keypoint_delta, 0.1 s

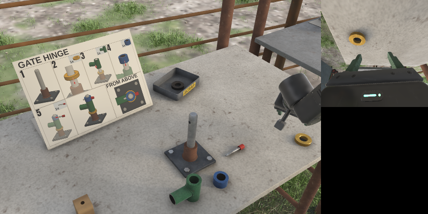R 448 664 780, 34 82 46, -80 -1 61, 78. Camera 742, 0 62 78, 100 0 0

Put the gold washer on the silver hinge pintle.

R524501478506498486515500498
